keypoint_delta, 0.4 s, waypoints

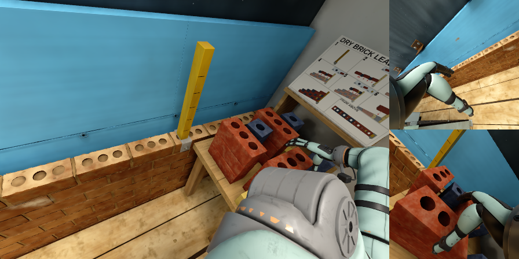R 479 440 352, -6 99 12, -48 -14 87, 81, tips 13 -21 98, 18 99 98, 3 100 99. L -423 125 -345, 0 100 0, 81 0 -59, 81, tips 13 10 103, 18 -89 104, 3 -90 105. Base. Head -55 38. Camera 1245, 16 71 68, 98 -22 0

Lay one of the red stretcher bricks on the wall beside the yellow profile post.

R498555504501500501500500500t500500500i500500500m500500500 L500500500500500500500500500 B500500500
